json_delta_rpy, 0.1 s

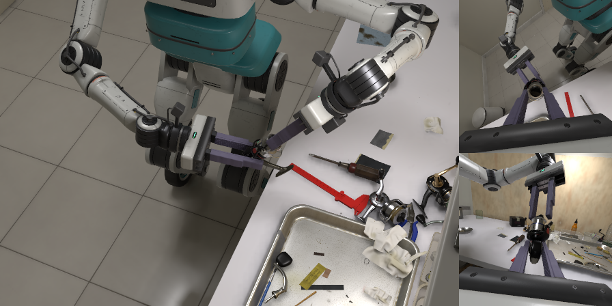R 398 311 887, -17 98 -12, 98 18 0, 31. L 392 356 963, 11 -60 -79, -91 26 -31, 39. Camera 1175 630 1954, -56 -28 -78, -40 92 -5

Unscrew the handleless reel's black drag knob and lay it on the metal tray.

{"right": {"grip": 0.00}, "left": {"position": {"x": 0.0, "y": -0.7, "z": -0.3}, "rotation": {"roll": 1.8, "pitch": -6.9, "yaw": -9.3}}}
